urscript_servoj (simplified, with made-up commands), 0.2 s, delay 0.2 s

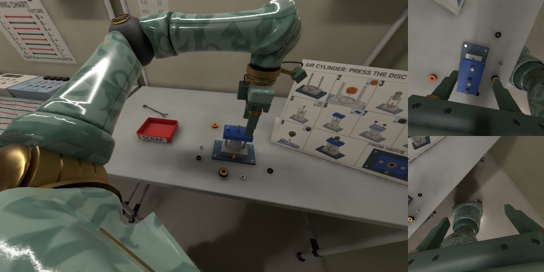R joints 146 45 -102 100 -104 130 -171, 464 -227 263, 0 0 -100, 0 -100 0, 110. L joints 127 38 -97 103 147 -114 44, 496 165 151, 0 0 -100, -85 -53 0, 70. Torso joints 217. Base. Head 42 44. Camera 182 55 394, 54 48 -69, 67 -75 0
right: servoj([2.5477, 0.7851, -1.7787, 1.7451, -1.8164, 2.2602, -2.9847])
right: rq_move(0)
left: servoj([2.2153, 0.6693, -1.6961, 1.8048, 2.5653, -1.9869, 0.7647])
left: rq_move(92)
set_torso([0.217])
set_base([0.000, 0.000, 0.0000])
set_head([0.7286, 0.7646])

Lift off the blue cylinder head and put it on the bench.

right: servoj([2.5486, 0.7852, -1.7788, 1.7459, -1.8168, 2.2609, -2.9845])
left: servoj([2.1253, 0.7489, -1.7032, 1.8737, 2.4475, -1.9374, 0.7254])
